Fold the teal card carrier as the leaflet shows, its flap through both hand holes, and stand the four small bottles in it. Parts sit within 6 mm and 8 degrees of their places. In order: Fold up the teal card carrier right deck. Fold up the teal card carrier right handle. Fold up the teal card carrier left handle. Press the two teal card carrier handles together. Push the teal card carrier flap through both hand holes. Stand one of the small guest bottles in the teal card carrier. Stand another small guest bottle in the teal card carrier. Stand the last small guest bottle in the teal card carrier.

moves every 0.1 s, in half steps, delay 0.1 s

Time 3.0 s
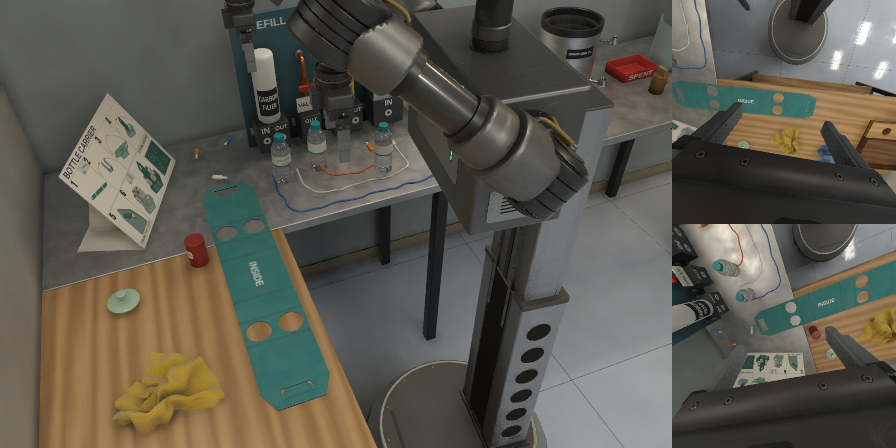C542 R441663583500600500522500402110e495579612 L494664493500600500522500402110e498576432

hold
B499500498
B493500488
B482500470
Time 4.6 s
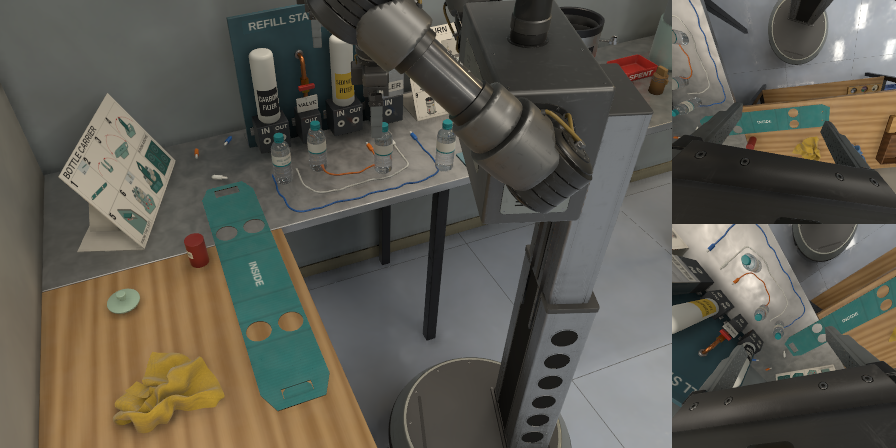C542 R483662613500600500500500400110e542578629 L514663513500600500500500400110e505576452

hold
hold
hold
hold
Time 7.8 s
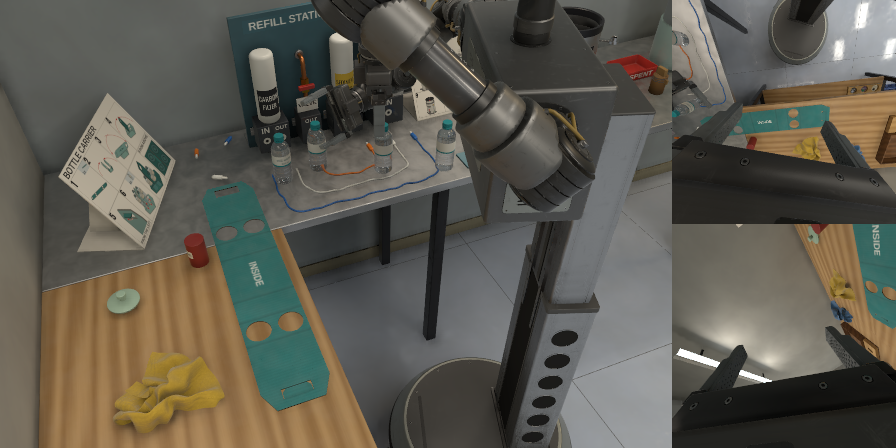C542 R475704573423504436531590468110e572669652 L514664512500600500500500400110e505576452

R498496483507516524500e503550478
R499498485506514518500e502540482
R500498490503510513500e501530486
R501498494502506509500
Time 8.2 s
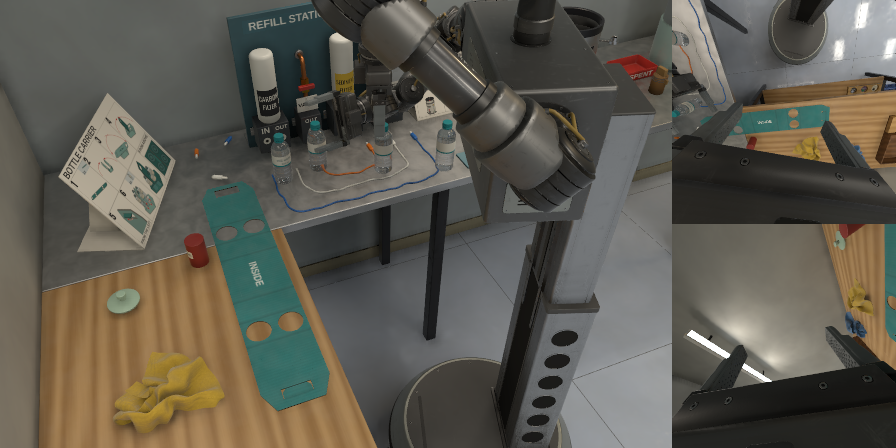C542 R475703569418493444513594470110e573679648 L514664512500600500500500400110e505576452

hold
hold
R500500498
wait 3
R498522475458492504460 L499506487491458504460
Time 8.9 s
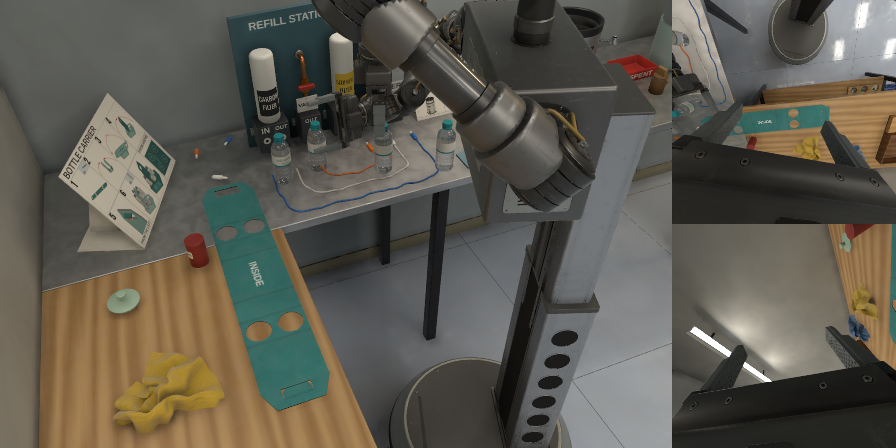C542 R475703569417491445510595470110e573681647 L514664512500600500500500400110e505576452

R497546452416482509460 L497512477480414506460
R499568434390472511460 L495516470473386508460e518496537
R503566435392466513460 L493516470473384508500e514496534
R511566429397458516466 L491522469475382510460e513498530
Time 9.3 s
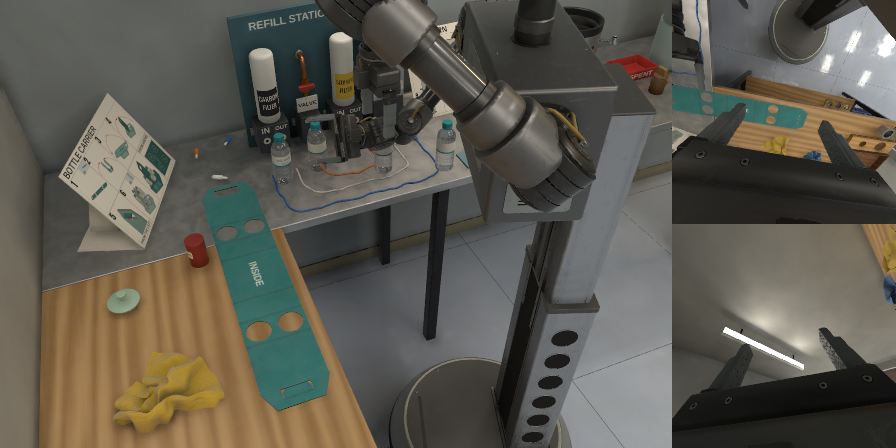C542 R475710562423465447511574434086e574703632 L514665509500599489543490410095e506577456

R517566420407450521500 L487530468477382511466e498512524
R519570404437450524500 L478540470478382515500e483528519
R518576389474458524500 L470548472479384518500e476534515
R512580375524472526500 L463560475478384522500e472542514
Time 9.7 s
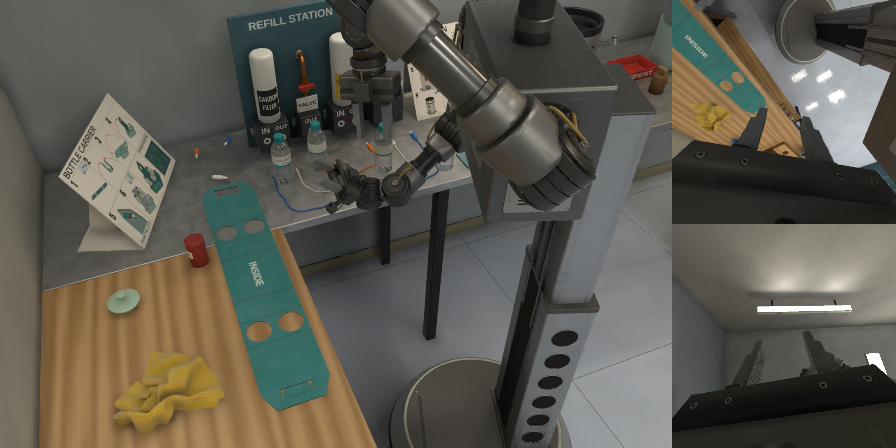C542 R478723547444428459531527409052e571728593 L511671504507597476594485468046e506579461

R505584369562490525500 L456568477480384524500e463552508
R495582375586510519500 L454576479479384526500e452568501
R489580384590528509500 L450580478481384528500e459562498
R480576396585548496500 L449584473482386533500e462562495
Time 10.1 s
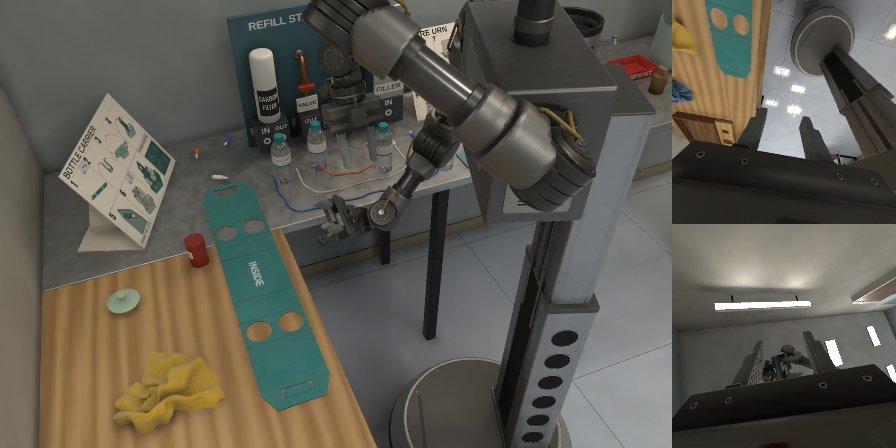C542 R479738523459435435533556424052e554728585 L504683499514594470590500543046e499588463

R474570410579562488500 L452586470483390537500e460566488
R472564419576572483500 L455590466486390542500e455578481
R472558429572572482500 L453596464487390546500e458582480
R484540455549550485500 L451600464488392551500e463582481
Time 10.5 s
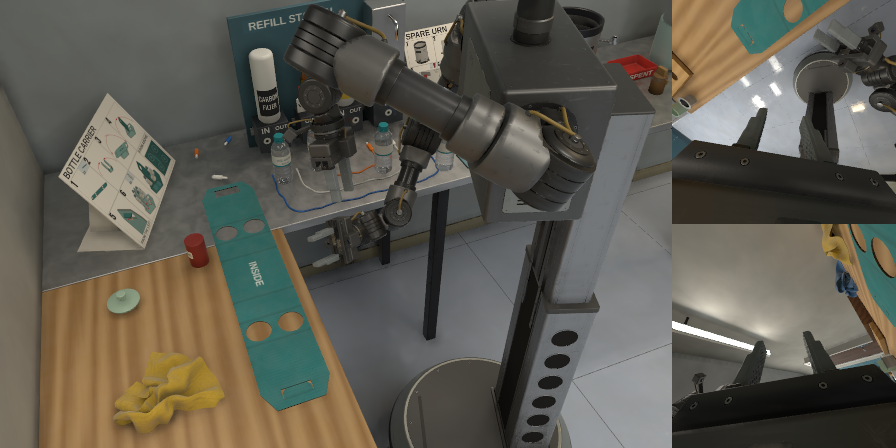C542 R474751505432474431513588454052e548725591 L494700493515594470534524591046e491602461

L452602462487396553500e470582489
L451604466488398549500
R501502504 L447604473491400545500
L440606475497400538500
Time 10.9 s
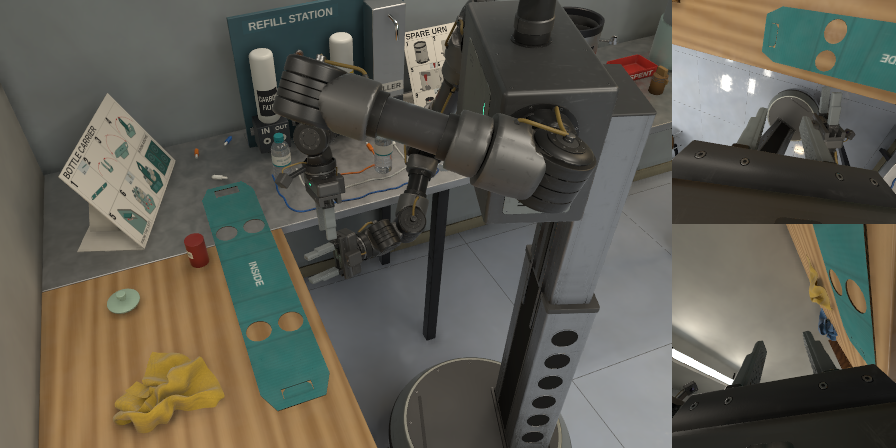C542 R472756499417492444511595470052e550727585 L484722485505595469452530582046e484623458

L436606476504404534500
R500500498 L429606481514408526500
L424606490520412521500
L417606496524412518500
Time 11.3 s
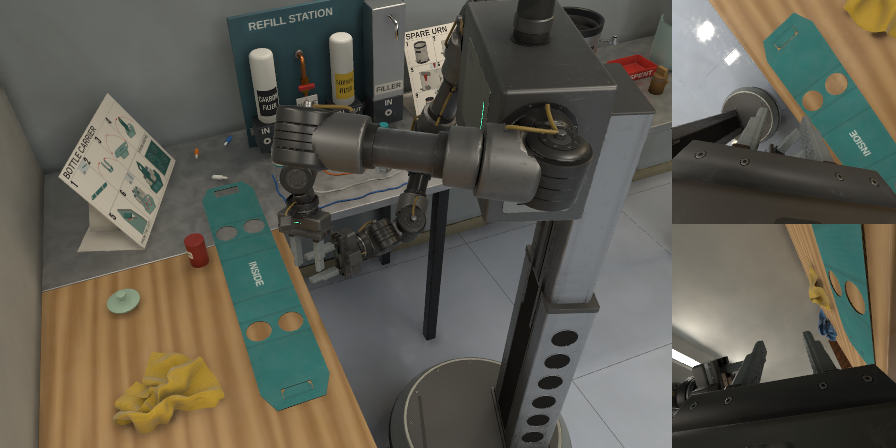C542 R472756499417492444511595470052e550727585 L473740482504596472411516543046e482637453

L415604502529414517500
L413604502531416518500
L416598500529422515500
L443564499520448511500
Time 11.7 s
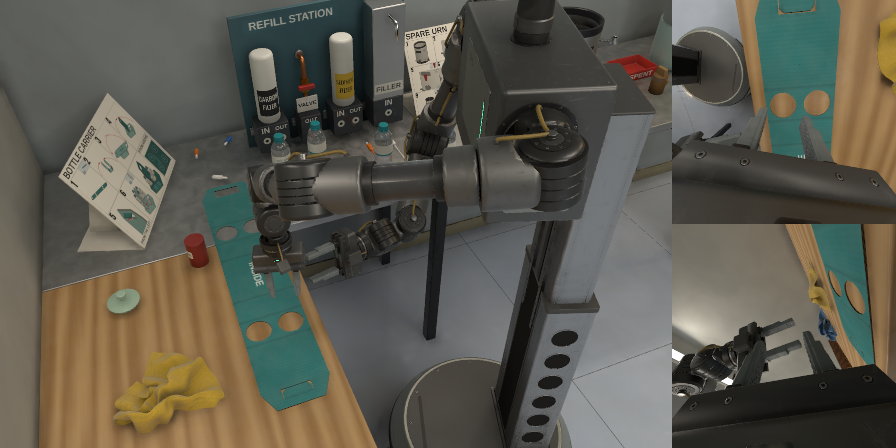C542 R472756499417492444511595471052e550727585 L456763481503600493402502482046e483661444

L471526501511476507500
hold
hold
hold
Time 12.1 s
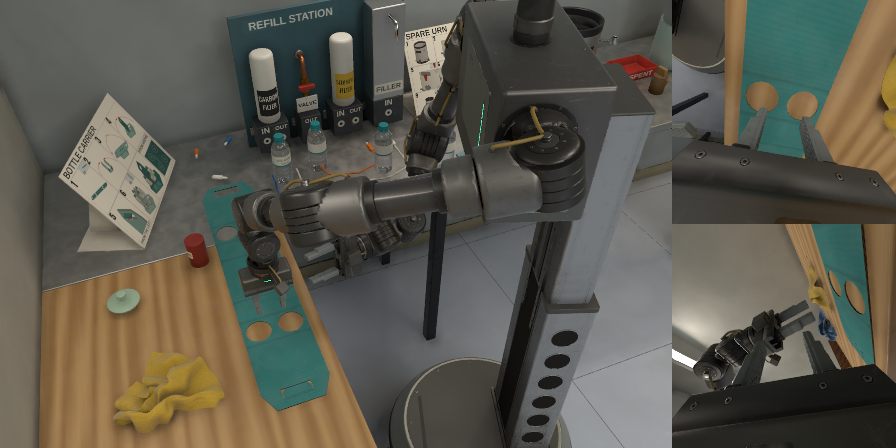C542 R472756499417492444511595471052e550727585 L450769481500600500406500466046e483664442

hold
hold
R499500498 L500500500
hold
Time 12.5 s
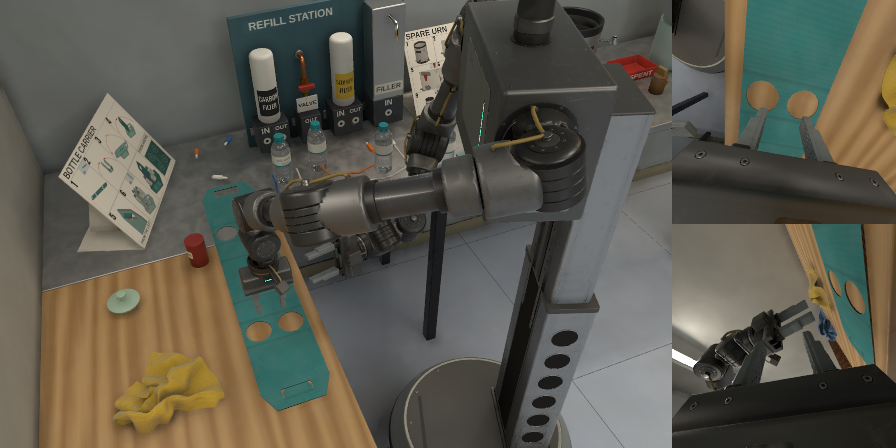C542 R472756499417492444511595471052e550727585 L450768481499600500406500466046e483664442

hold
hold
L500530502500500498497
L501562502500500498496
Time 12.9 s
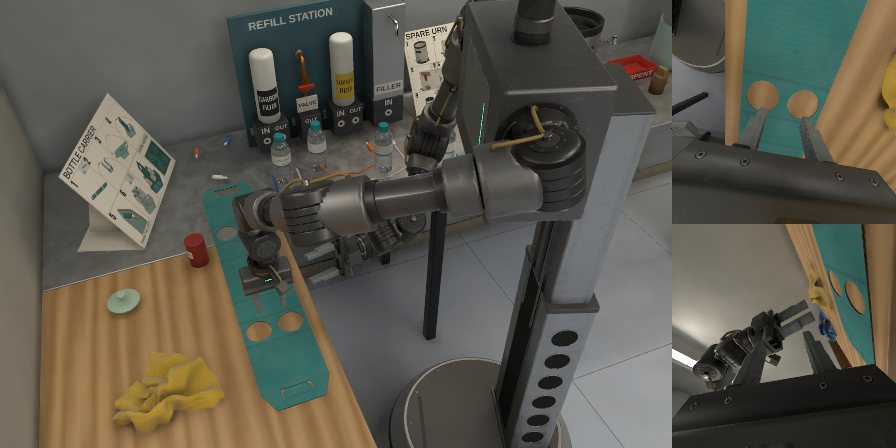C542 R472756499417492444511595471052e550727585 L450769481499600500406499466046e484665443

L503582503
L501576502
L500562502
L500546500
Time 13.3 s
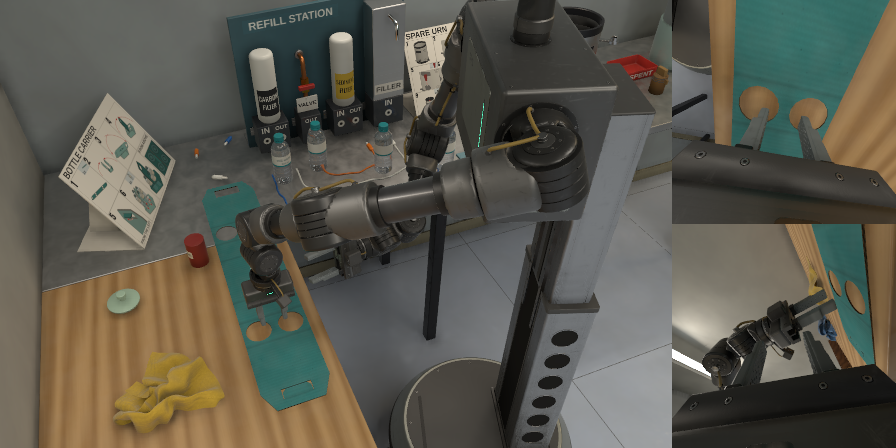C542 R472756499417492444511595471052e550727585 L450781481501600500406501466042e488674450

L500524500
hold
L500504500500500500472
hold
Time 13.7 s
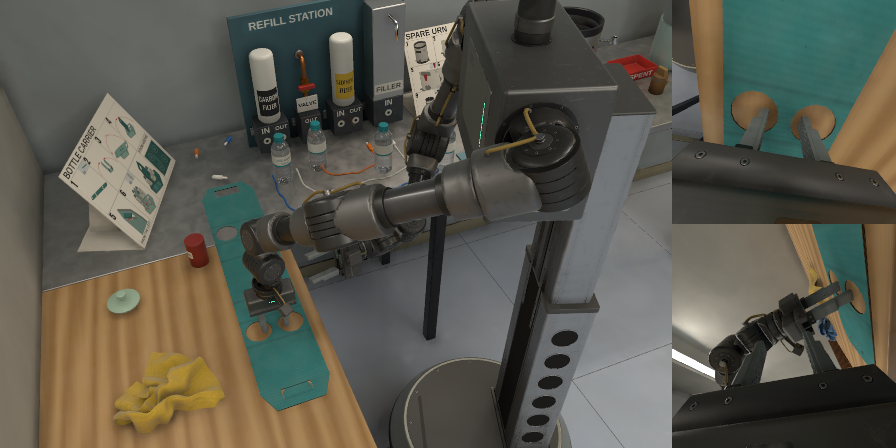C542 R472756499417492444511595471052e550727585 L450787481500600500406500466042e492680455

hold
hold
hold
hold
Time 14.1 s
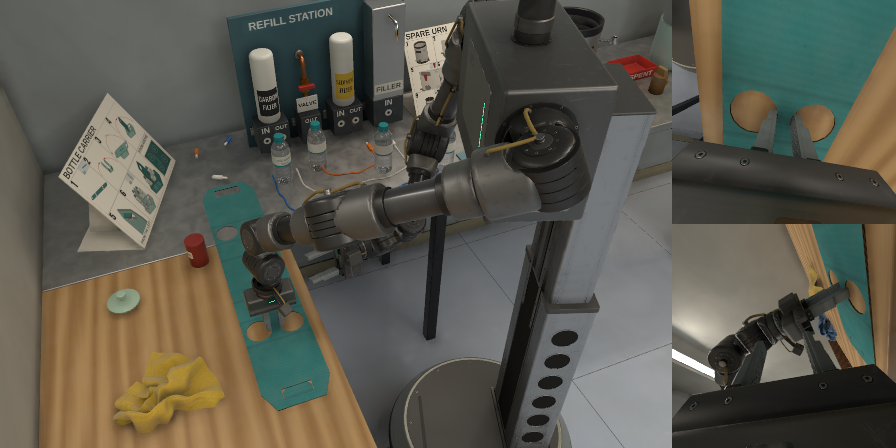C542 R472756499417492444511595471052e550727585 L450787482500600500406500466021e492680455

L500504498500500500492
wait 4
L508474475494500499500
R498500500 L515444454488500497500e457440430
L517418438487500495500e449420420
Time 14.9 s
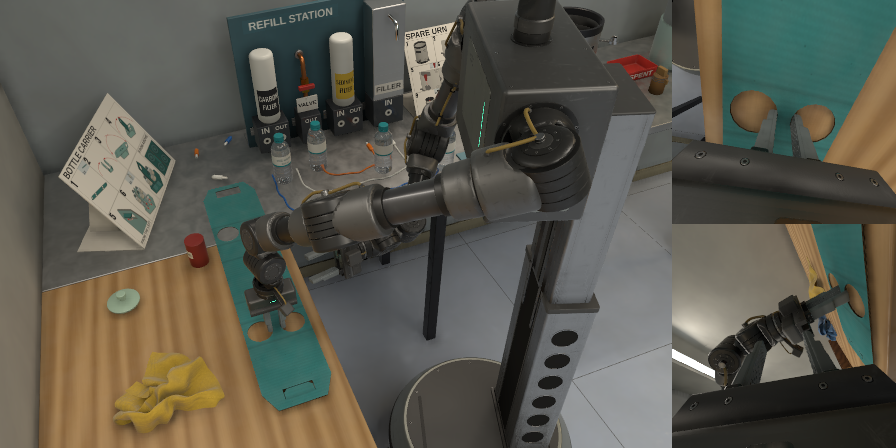C542 R472756499417492444511595470052e550727585 L451783478501600497406499466021e488675448

R499498498 L523414438485500492500
L523414438485500494500
L522414442483500494500
R498500500 L522416442483500494500
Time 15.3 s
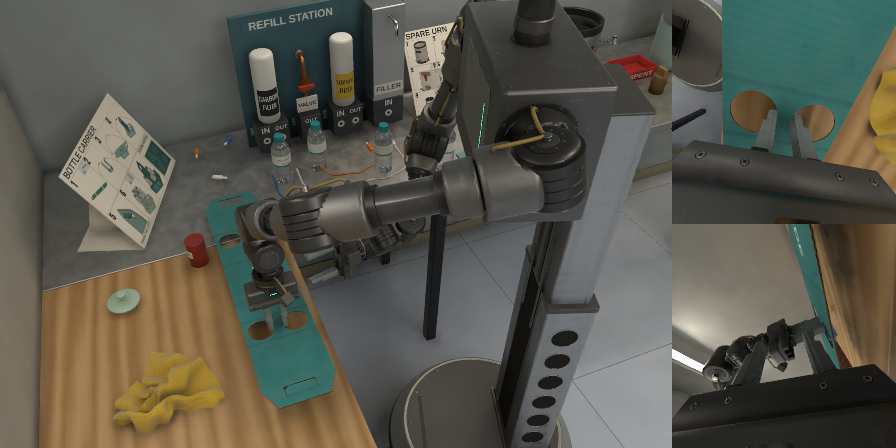C542 R471756499417492444511595471052e550727585 L456767466504599487406500467021e482662436

R498500500502500500500 L520416441485498494500
L521416439485500494500
R499500498500500500492 L521414437485500494500e489418469
R497498497500500500500 L522418442485500494500e491420477
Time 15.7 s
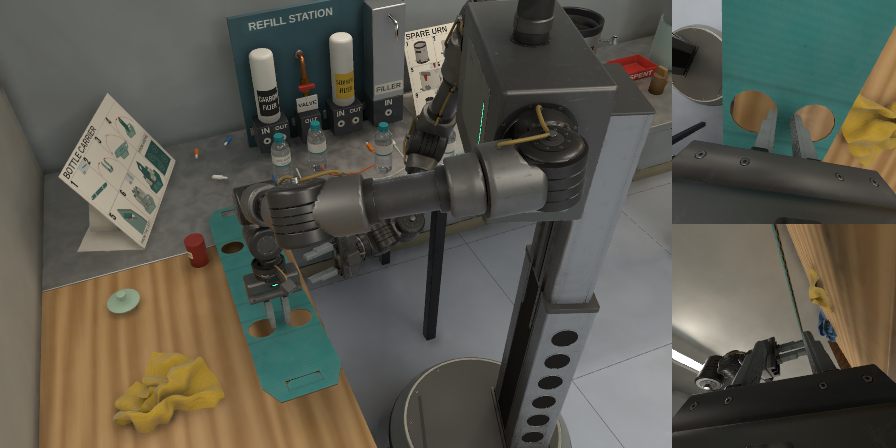C542 R471756498417492444511595471052e550727585 L460751455508597478406500467021e480649428

R491498496 L519424447485500494500e498422483
R471496483 L512450466e497452489
R447496465 L504476484
R429492452 L501496496
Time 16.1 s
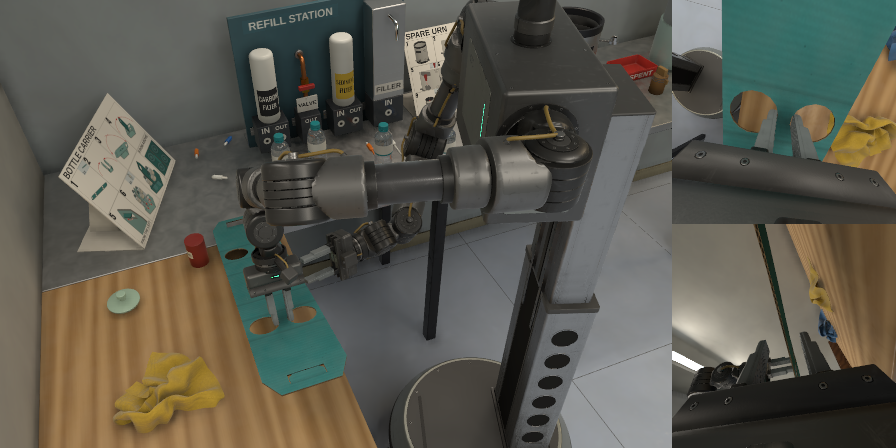C542 R466755495417492444510595471044e546727581 L463741448510595471406500467021e479639426

R433496453
R456494471
R482498489
R500500500
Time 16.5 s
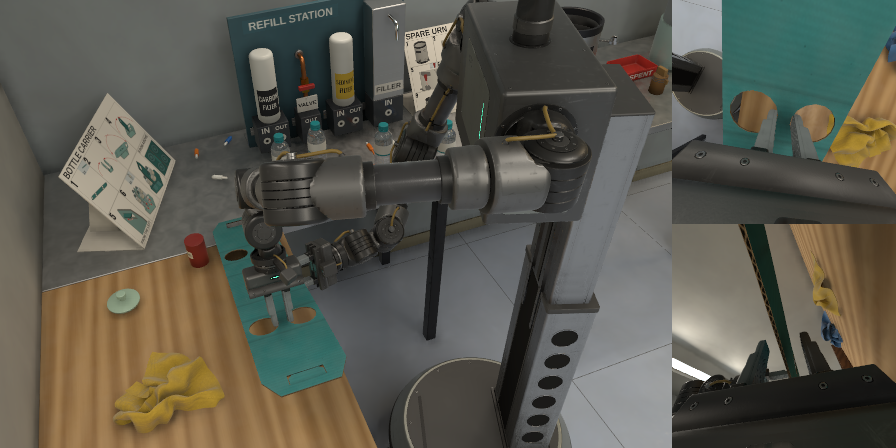C542 R457754489417492444510595471044e541727574 L462741448510595471406500467021e479639426

hold
R502500500500500500460
R500500500500500500460
R500500500500500500460
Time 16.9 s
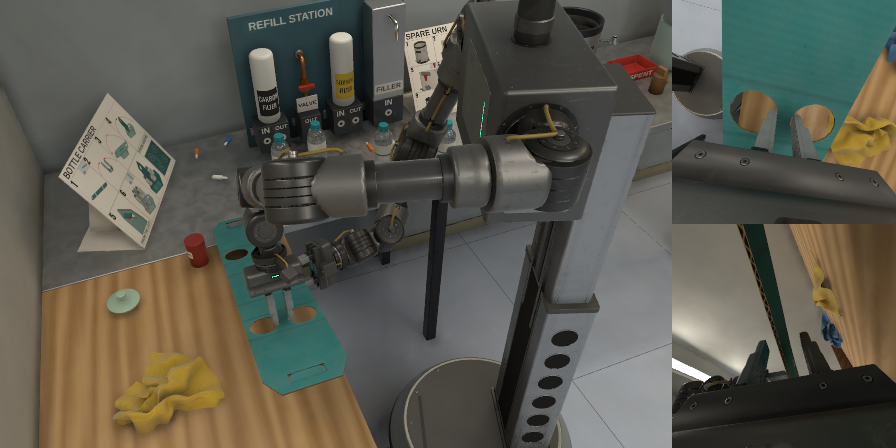C542 R457754489417492444510595471044e541727574 L462741448510595471406500467021e479639426

R500500500500500500461
hold
hold
hold
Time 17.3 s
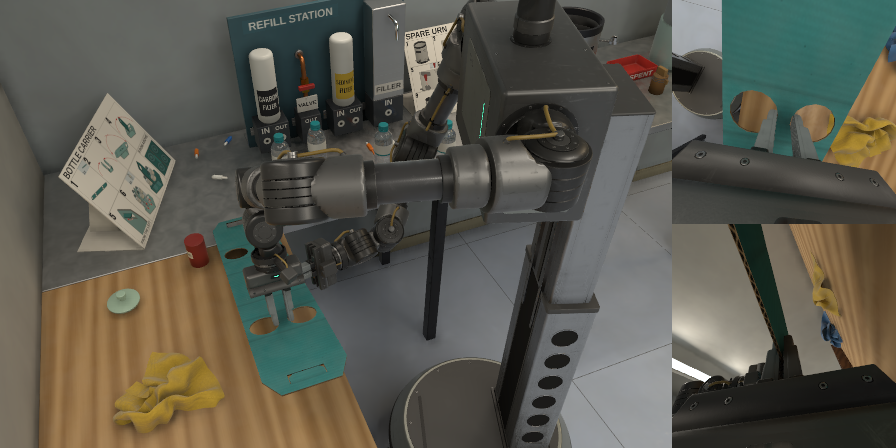C542 R457754489417492444510595471003e541727574 L462741448510595471406500467021e479639426

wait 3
R502500500
hold
hold
L500500500500498500525
hold
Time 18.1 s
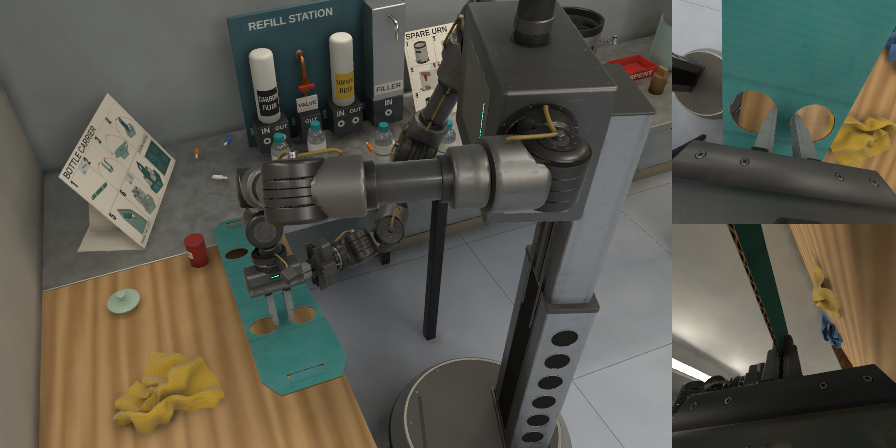C542 R457754489417492444510595471002e541727574 L462741448510595471406500467021e479639426

hold
hold
hold
hold
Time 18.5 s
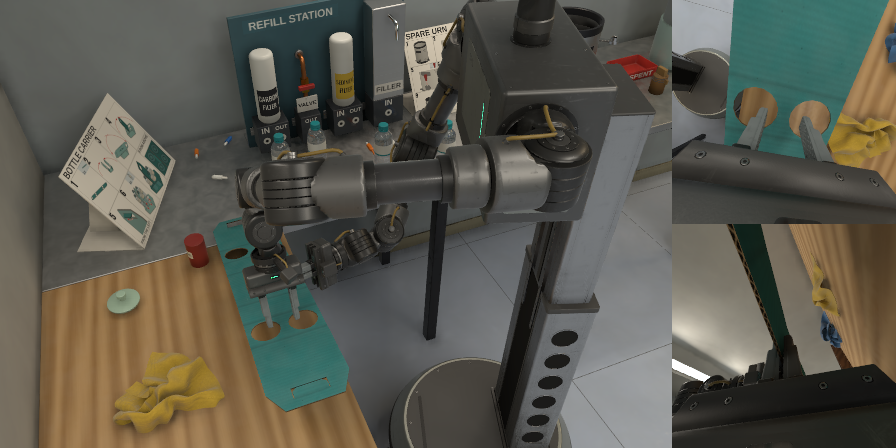C542 R457755489417492444511595471002e541727574 L462741448511595471406500466046e479639426

L500484500500502502500
L498454501e500452498
L499436487506510510518e507426473
L501440463514524520500
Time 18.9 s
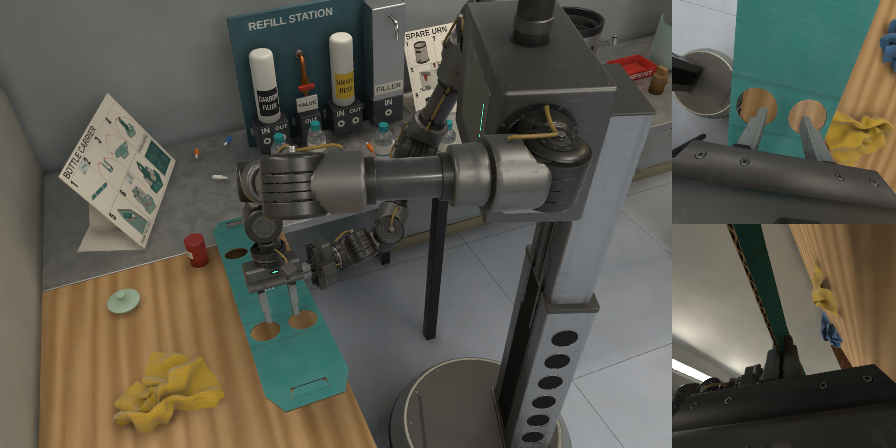C542 R457754489417492444511595471002e541726574 L462734448507596472405498468046e480631425

L507456436522538528500
L507464419530546536500e552476309
L507470411533550541500e579500284
R500500498 L507470409535552543500
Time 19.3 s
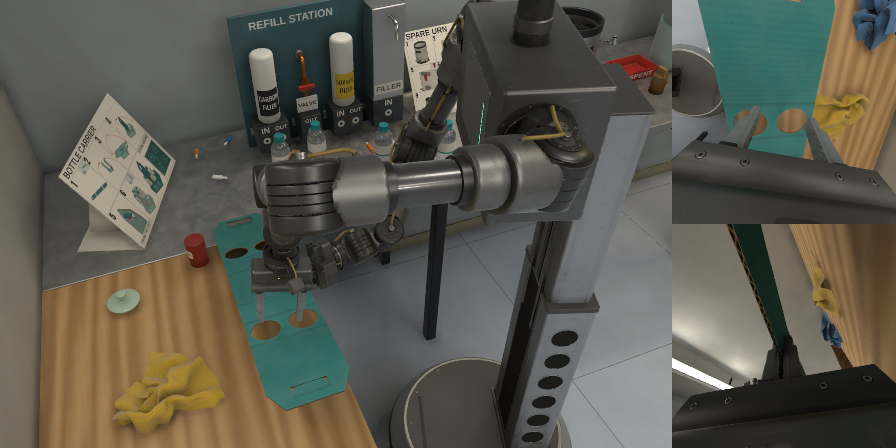C542 R457754489417492444511595471002e541727574 L463728437484598487402483490064e485624403

L511470412533552543500
L512466415533550543500
L514470415532552545500
L513474413534552545500
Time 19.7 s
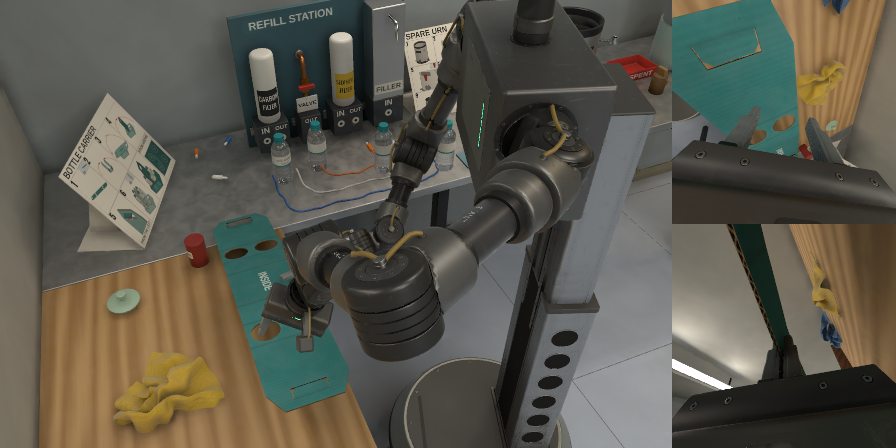C542 R457755489417492444511595471002e541726574 L465722420458589518412456515064e511630362

L513486413532552545500
L508492414534552545500
L509500418534552545500
L510508416534554545500
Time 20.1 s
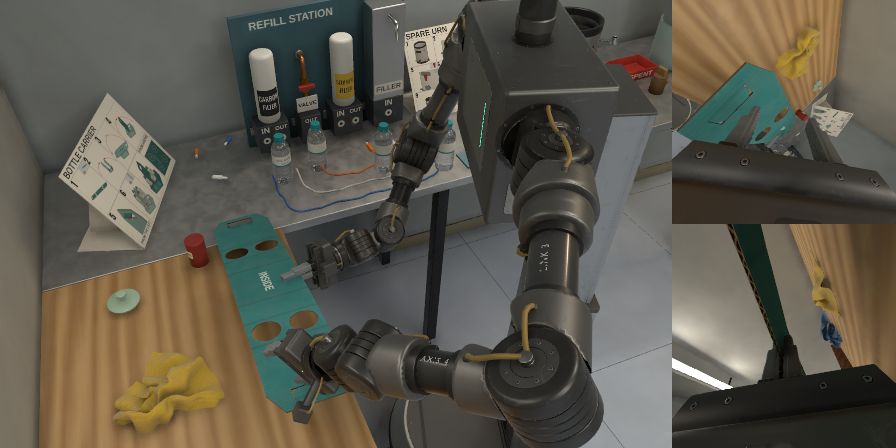C542 R457754489417492444510595471002e541726574 L468719404447567551437428529064e549641341

L511518420532552545500
L511528427532552545500
L512540451529548542492
L508550485525542535500
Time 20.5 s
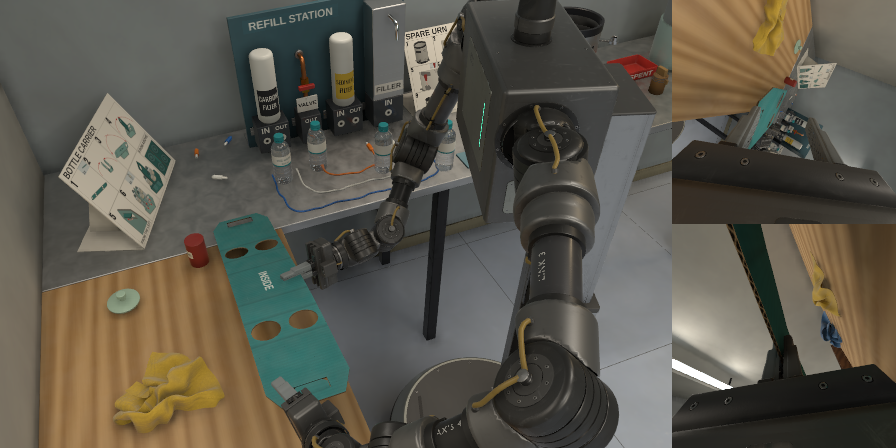C542 R457754489417492444511595472002e541726574 L470723388455534582476406526064e549650341

L503558515522536528462
L496550542514524518500
L487536563508512508500
L479516569
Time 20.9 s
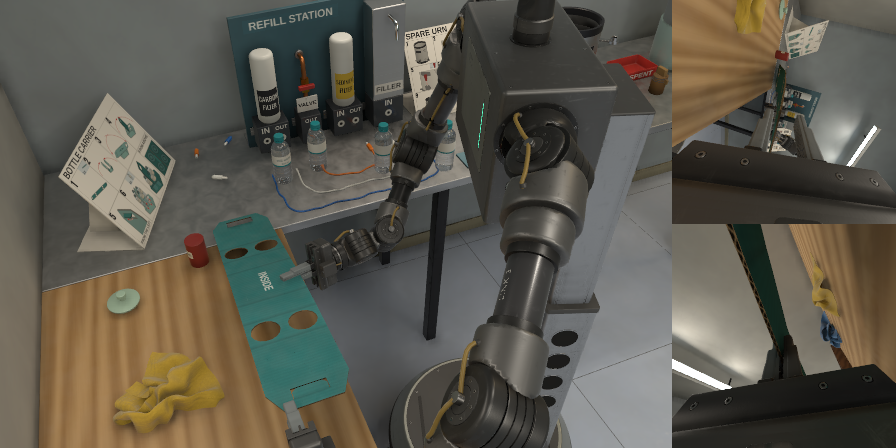C542 R457755489417492444511595471002e541726574 L469732393467520592494402519026e539668349

L481512561
L487508538
L492504517500498500474
hold
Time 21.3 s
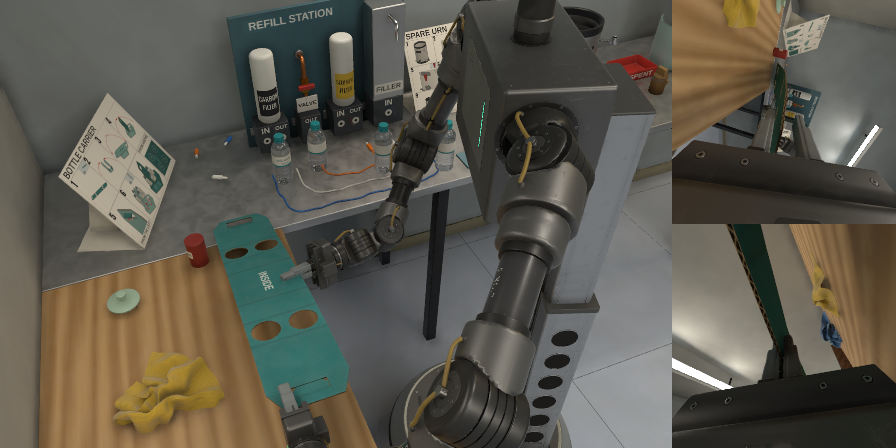C542 R457754489417492444510595471002e541726574 L467734402467520592493402519026e536669351

hold
hold
hold
hold
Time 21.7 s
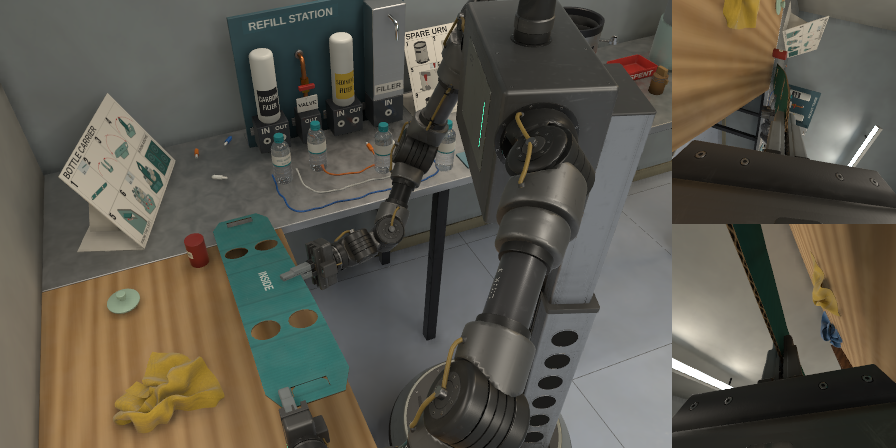C542 R457754489417492444510595471002e541726574 L467734402467520592493402519002e536669351

R500500500500500500528
hold
hold
hold
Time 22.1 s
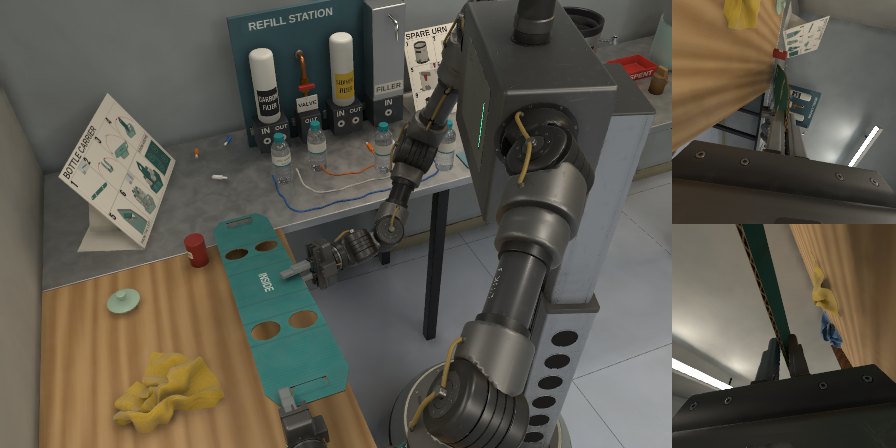C542 R457754489417492444510595471028e541726574 L466734402467520592493402519002e536669351

hold
L502500500500500500500
R494496515502500500504 L502498500
R481486553505500503500 L500490502502500500500
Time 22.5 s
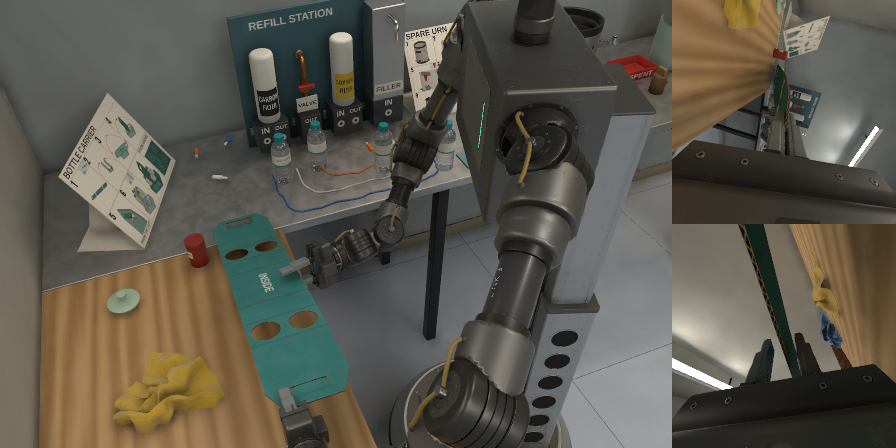C542 R457754489417492444510595471035e541726574 L467734402467520592493402519002e536669351

R468476589511500505500 L499484504
R462470608513500505500 L499480506504500501500
R461468612515500506496 L501480506504500501500
R461468610515500506500 L501482504504502501500
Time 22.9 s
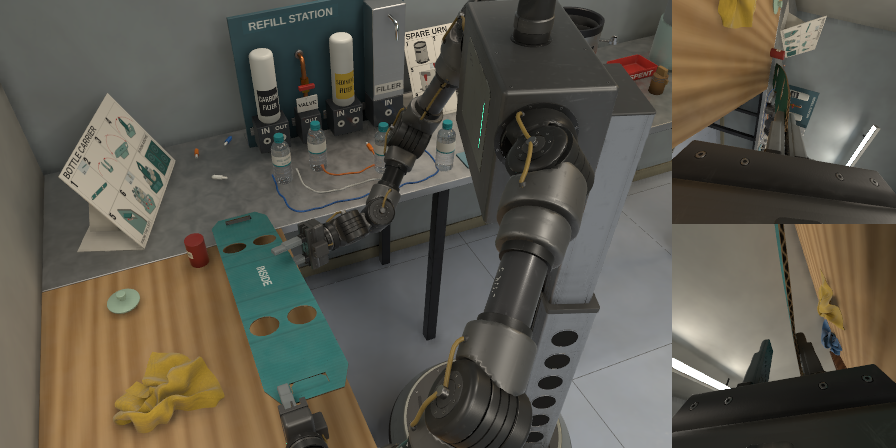C542 R450749508417494444507598479035e537721591 L466731402466518592494402517002e537667350

R462462606513498505500e478450593 L500482500505502503500
R465454603511496505500e478442593 L500480498507502504500
R466446597511494505500 L501480496509500504500
R467442595511494505500 L501478496512500503500
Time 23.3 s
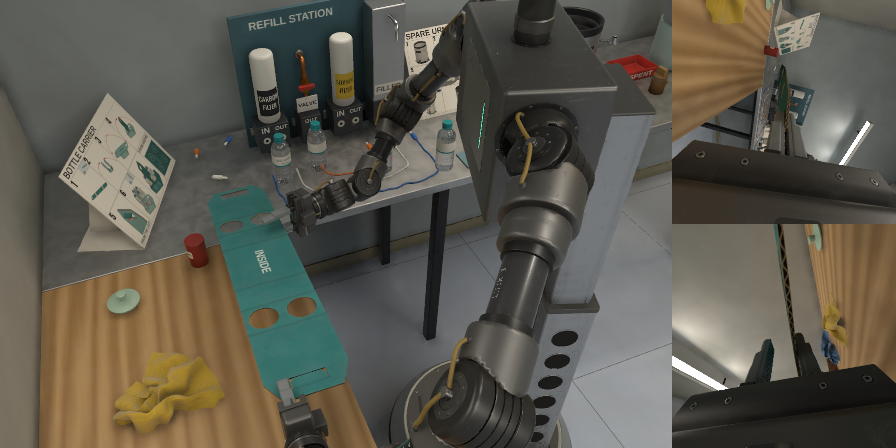C542 R444742525418496442505599487031e534713604 L466728402467514593496401514002e537667350

R466440597509494504494 L503480497512500503500
R469442595509492504500 L503480497511500505500
R469444595509484504500 L503480497509500504500
R469448595509472504500 L501482494508500502500
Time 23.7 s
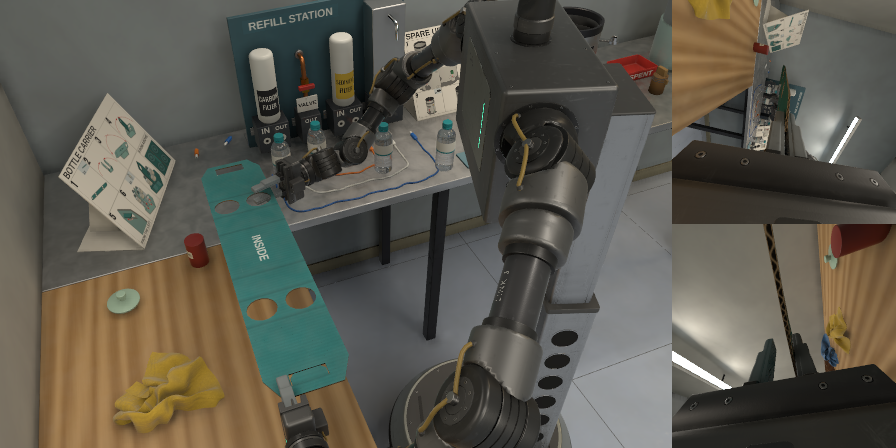C542 R437730545422498437502600494025e532698623 L467724401466506594498400506002e540671350

R470450598507462504500 L501482494508500502500
R473452596505458503500 L501482494507500504500
R473458594505458503492 L503486497507500504500
R475472589503464503500 L503490495
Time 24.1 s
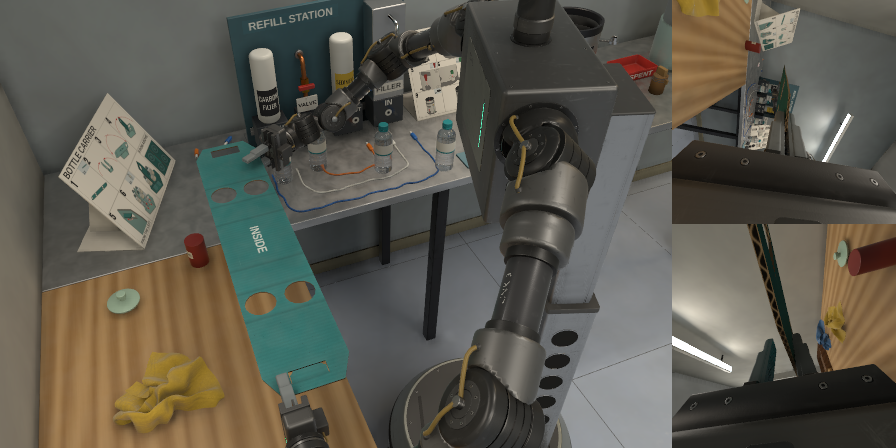C542 R432722561438499421501600498025e529687630 L467721401466502594500400502002e541672350

R476488581502470500500 L503494495
R478500575500476500500 L501496494
R480502565500480500500 L501498496
R489502538
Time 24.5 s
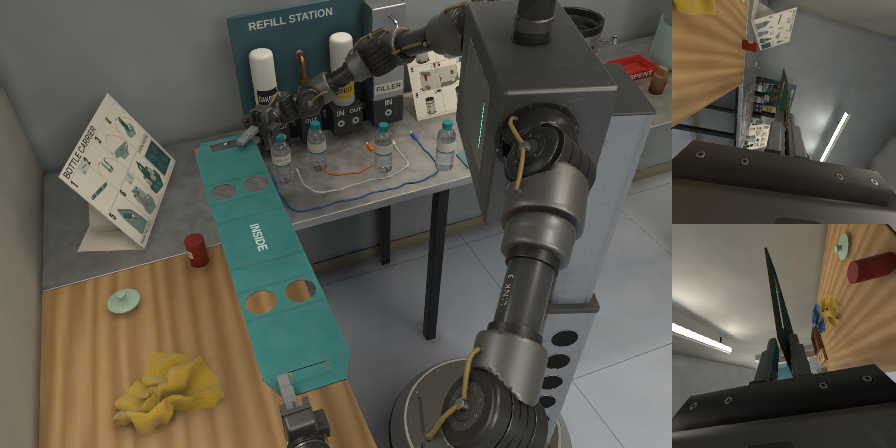C542 R426720579456499410500600499017e519683625 L467720399466501594500400501002e542673350

hold
hold
R502500499502500500484
hold
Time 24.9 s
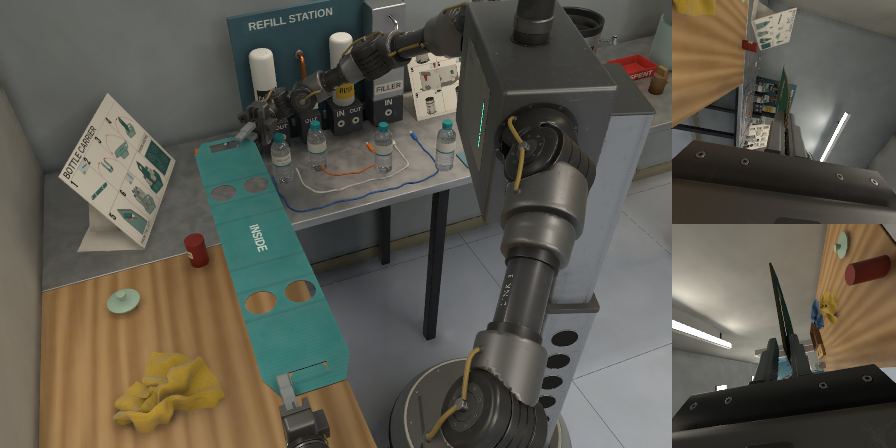C542 R426720580457500409500600499017e517683623 L467720399466500594500400501002e542673350

R500500500500500500500
hold
hold
hold
R502500499
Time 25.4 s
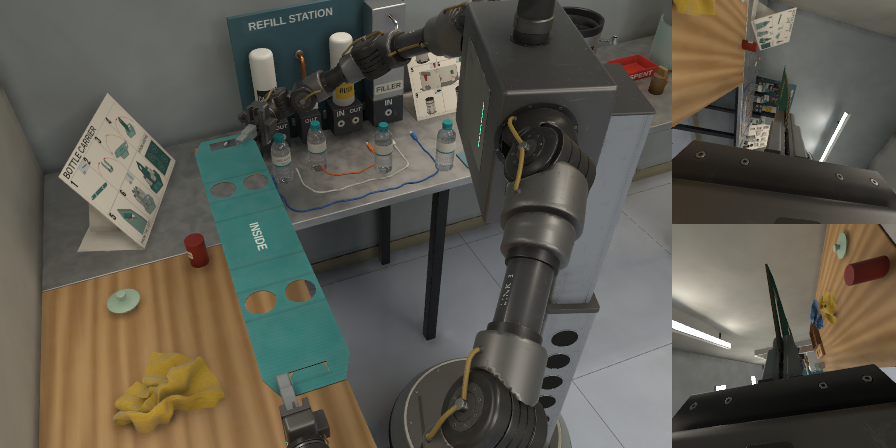C542 R426720581458500409500600500003e517683624 L467720399466500594500400500002e542673350

R502502499502500500500 L500500502
R505514489513500505500 L495510513487500495500
R508528475530500511500 L489526528470500489500
R512540460541500516500 L486536540456500485500
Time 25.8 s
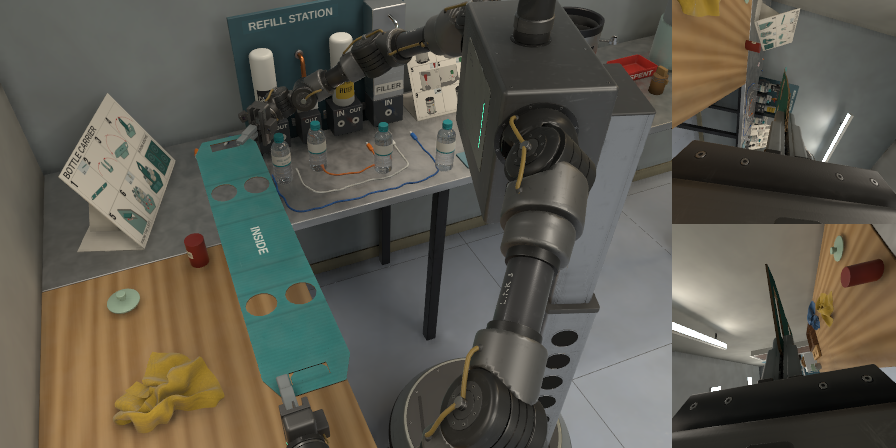C542 R426721580457504410498600505003e517682624 L467721400467505594498400505002e541671350

R514542458546498515500 L488542542453500482500
R514544460548498516500 L489542538453500482500e474430496
R513542462548496516500 L489542536453500482500e477448501
R515542464546496515500 L490542535450500484500e481466504
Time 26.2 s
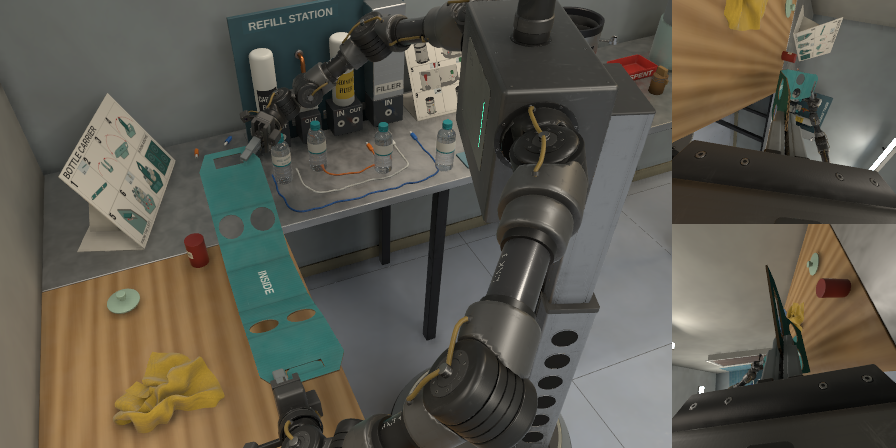C542 R428730573454527415488593536003e517673630 L464729407468537587487407534002e535655347

R515542464546496515500e481458504 L490542535450502484500e470474515
R516542467546496515500e480462497 L490540533453502482500e454476520
R514540466546496515500 L490536535453502482500
R515514456544498515500 L485512544456500485500
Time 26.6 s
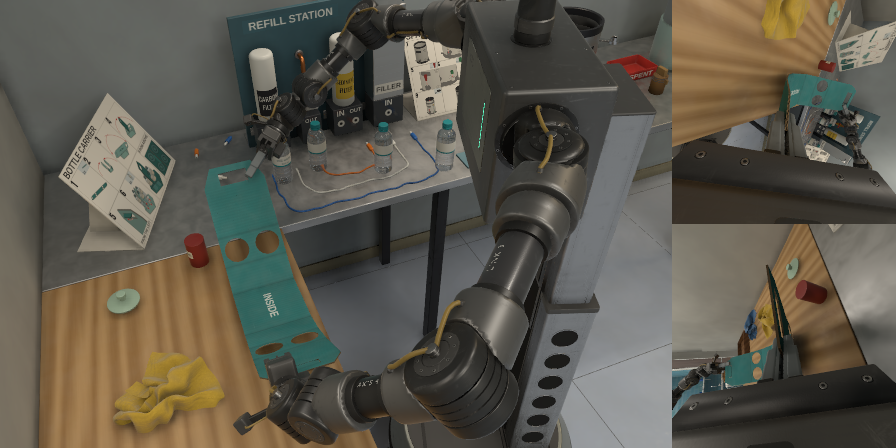C542 R431739566450548428478573565003e514664631 L462738414475568569477427564002e527648351

R520482443540498514500 L480480559458500486500
R526458428538498511500 L476454572462500487500
R529452423535496510500 L475446580464502487500
R529452421535496510500 L472446582466502488500e410434585
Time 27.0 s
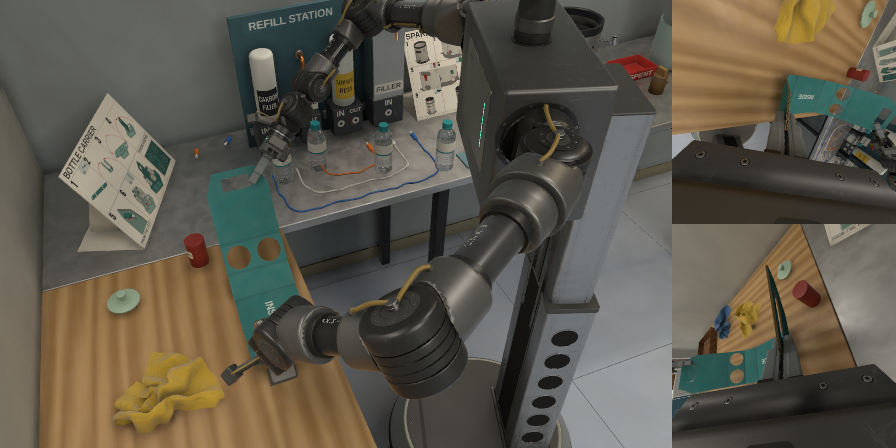C542 R435734556445560442472552581003e512657631 L459733424482585549471447580002e516641357

R527452420533496510500e457452467 L470446581468500488500e407430605
R525450422533496510500 L471446579466500486500e412430617
R525448422533496510500 L473444580466500486500e420432627
R527458422535496510500 L475454578468500488500e427446639
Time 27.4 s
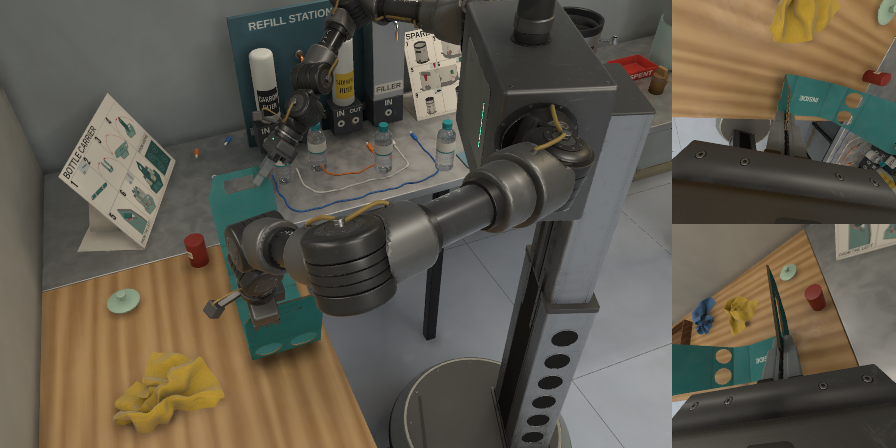C542 R440723541439568459469527591003e501645623 L453722440491597525468474591002e495624382

R527466422533498510500 L475466578470500489500
R525478422531498509500 L473478578470500489500
R525486422529498509500 L474486576472498489500
R525490422529496509500 L474488576472498489500
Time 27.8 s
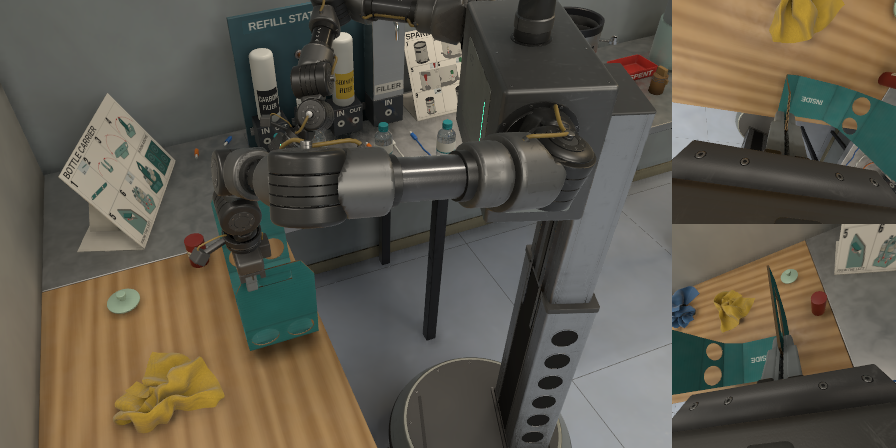C542 R445719529434570472468507594003e491639609 L449717452498600506467493594002e486619402

R527490422529496509500e442458330 L474490574472498489500
R527488420529496509500e454464314 L474488574472498489500
R528490425529498509500e475472313 L475490570471498491500
R521502445519498507500 L482502551481498495500
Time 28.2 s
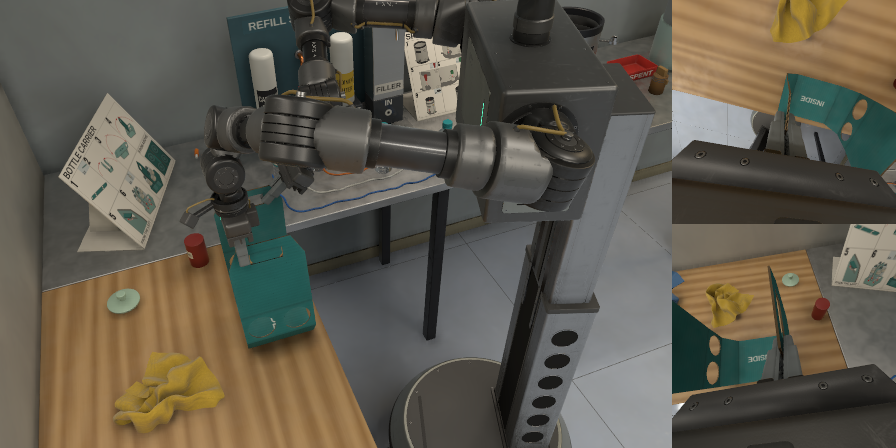C542 R450716513429569488468483593003e480630568 L443714468507599485467517593002e482620442

R515522473 L490522526
R508536492495498497500 L496534507505500503500
R507540489482498489500 L495536505517500506500
R508536485476500488500 L488532518525498508500
